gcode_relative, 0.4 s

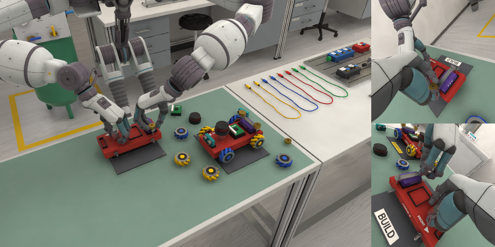R 564 -282 75, -1 0 -100, 88 48 0, 28, tips 22 35 152, 33 83 153, 9 84 154. L 610 -158 106, -2 -4 -100, 45 89 -5, 16, tips 22 -40 153, 34 -75 154, 8 -77 154. Base. Camera 1369 -455 780, -67 38 -64, 50 86 -1

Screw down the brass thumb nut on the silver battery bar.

T1 G91 G1 X0.0 Y0.0 Z0.0 A0.0 B0.0 C0.0 S32.8
T2 G91 G1 X1.0 Y-0.2 Z0.0 A-0.4 B-0.1 C-44.4 S1.2
T2 M100 (thumb) -1.5 0.3 0.2
